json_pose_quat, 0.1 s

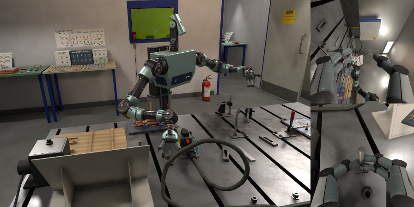R 482 -533 46, 48 -59 -65, -75 -67 4, 6, tips 0 -13 129, 12 11 130, -12 10 132. L 523 252 302, 52 -85 -4, -4 -7 100, 51, tips 0 35 145, 12 -33 147, -12 -33 146. Base. Camera 1165 -1267 707, -68 65 -34, 70 72 -4
{"right": {"position": [0.482, -0.533, 0.046], "rotation": [0.190, 0.832, -0.363, 0.374], "gripper": 0.006, "thumb": [0.000, -0.013, 0.129], "index": [0.012, 0.011, 0.130], "middle": [-0.012, 0.010, 0.132]}, "left": {"position": [0.523, 0.252, 0.302], "rotation": [0.660, 0.701, 0.172, 0.211], "gripper": 0.051, "thumb": [0.000, 0.035, 0.145], "index": [0.012, -0.033, 0.147], "middle": [-0.012, -0.033, 0.146]}, "base": [0.000, 0.000, 0.000]}

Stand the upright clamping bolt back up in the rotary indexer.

{"right": {"position": [0.479, -0.529, 0.046], "rotation": [0.210, 0.813, -0.349, 0.417], "gripper": 0.000, "thumb": [0.000, -0.009, 0.127], "index": [0.012, 0.007, 0.127], "middle": [-0.012, 0.005, 0.128]}, "left": {"rotation": [0.660, 0.700, 0.172, 0.211], "thumb": [0.000, 0.034, 0.145], "middle": [-0.012, -0.033, 0.147]}}
